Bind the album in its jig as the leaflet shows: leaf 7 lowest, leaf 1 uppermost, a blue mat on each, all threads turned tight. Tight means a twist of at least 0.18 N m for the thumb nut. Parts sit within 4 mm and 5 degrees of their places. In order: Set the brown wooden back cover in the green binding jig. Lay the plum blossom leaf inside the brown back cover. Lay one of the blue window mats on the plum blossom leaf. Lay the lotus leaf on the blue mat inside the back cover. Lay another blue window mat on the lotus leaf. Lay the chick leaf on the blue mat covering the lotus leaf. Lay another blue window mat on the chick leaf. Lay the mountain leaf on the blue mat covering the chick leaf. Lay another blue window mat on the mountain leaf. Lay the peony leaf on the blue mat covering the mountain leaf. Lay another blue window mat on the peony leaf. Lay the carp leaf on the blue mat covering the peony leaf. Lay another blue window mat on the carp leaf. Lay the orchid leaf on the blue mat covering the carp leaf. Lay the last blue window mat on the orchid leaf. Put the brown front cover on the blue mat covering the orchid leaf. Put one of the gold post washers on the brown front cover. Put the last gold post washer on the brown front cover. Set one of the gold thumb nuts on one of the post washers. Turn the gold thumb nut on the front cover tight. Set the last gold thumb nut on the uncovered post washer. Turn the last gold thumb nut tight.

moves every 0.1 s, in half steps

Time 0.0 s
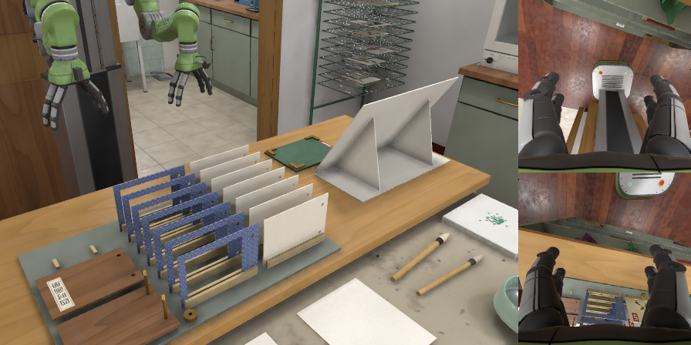C530 R384615523500600500562500579126t518426647i518574647m482574647r482426647e350580586 L446632612500600500438500422126t518574647i518426647m482426647r482574647e406587675

R499498502 L499500502
B500498503
B500492510
L498498500 B500484520
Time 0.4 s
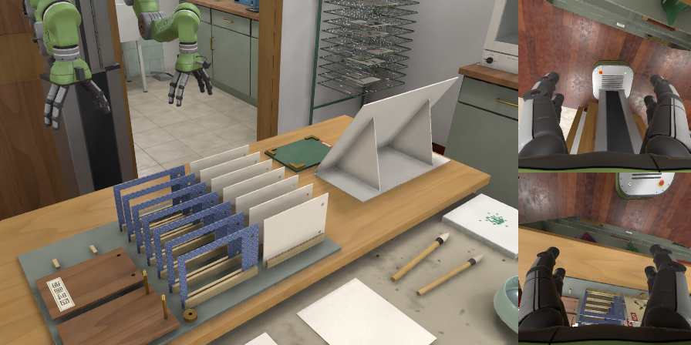C530 R386615522500600500561500580126t518426647i518574647m482574647r482426647e350580585 L446632613500600500439500420126t518574647i518426647m482426647r482574647e405587675

B500475530
B500468540
B500460549
B500454557
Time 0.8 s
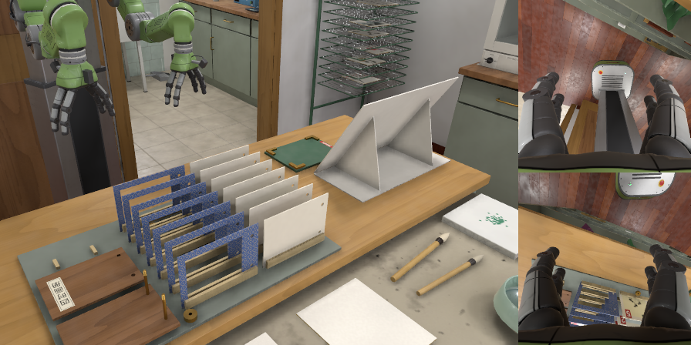C530 R392615515500600500550500586126t518426647i518574647m482574647r482426647e350580575 L441632612500600500450500414126t518574647i518426647m482426647r482574647e394587670

B501449564
B501445570
B502441575
B502437578
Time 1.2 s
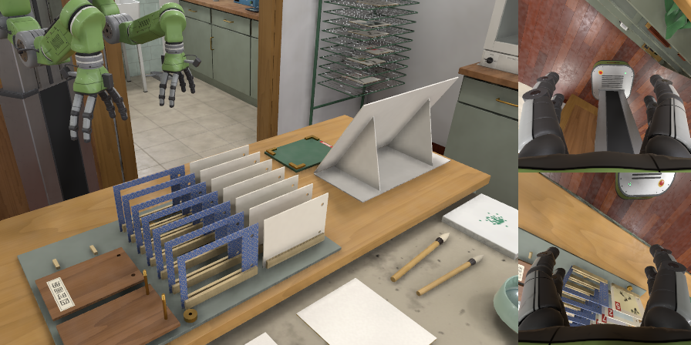C530 R406615506500600500531500595126t518426647i518574647m482574647r482426647e352580556 L434632611500600500469500405126t518574647i518426647m482426647r482574647e377587658

B503436580
B502436581
B502437580
B502438577
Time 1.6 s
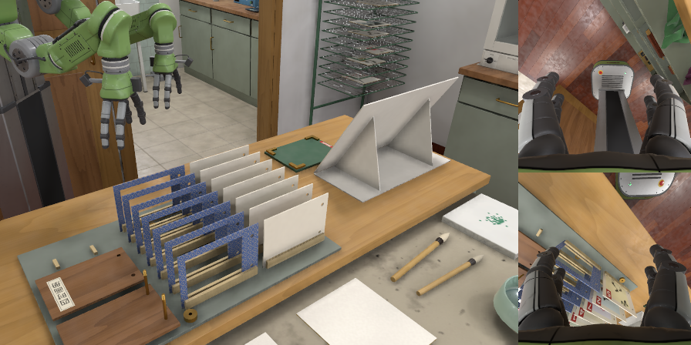C530 R424615498500600500509500600126t518426647i518574647m482574647r482426647e360580536 L426632607500600500491500400126t518574647i518426647m482426647r482574647e360587641

B502441574
L501500504 B502445570
B501450563
B501455556
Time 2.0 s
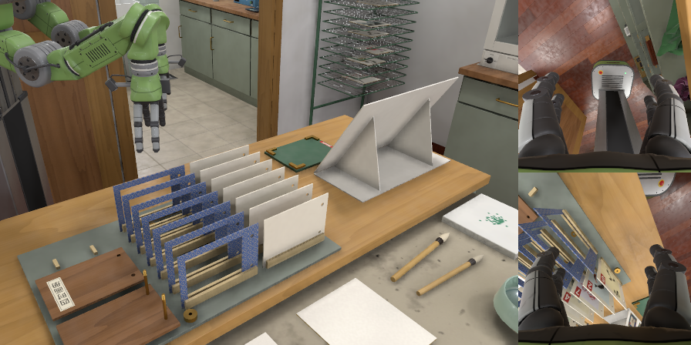C530 R440615496500600500489500599126t518426647i518574647m482574647r482426647e370580520 L421632603500600500511500401126t518574647i518426647m482426647r482574647e349587622

B500461548
B500469539
B500477529
R497498505 B500485520
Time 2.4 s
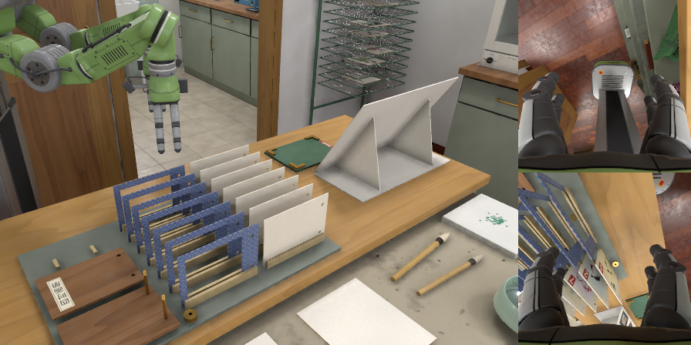C530 R449615496500600500479500598126t518426647i518574647m482574647r482426647e378580511 L419632600500600500521500402126t518574647i518426647m482426647r482574647e345587611

hold
hold
hold
hold
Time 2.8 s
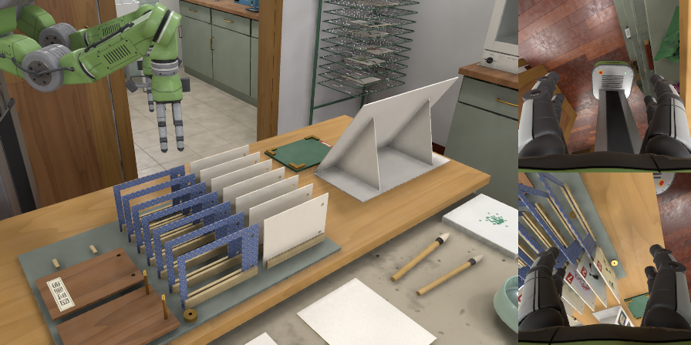C530 R450615497500600500478500597126t518426647i518574647m482574647r482426647e379580510 L419632601500600500522500403126t518574647i518426647m482426647r482574647e344587609

hold
hold
R500500482490498500500
R501496461477496499500
